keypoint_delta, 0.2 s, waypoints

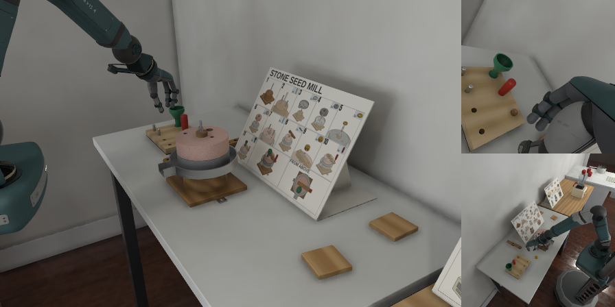R -217 406 1249, 7 100 6, 54 -9 84, 24, tips 15 27 125, 24 65 125, 6 66 125. Base. Camera 579, -2 42 91, 100 5 0

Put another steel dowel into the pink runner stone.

R481514551500499503486502489t500504499i500498499m500498499 B500500500
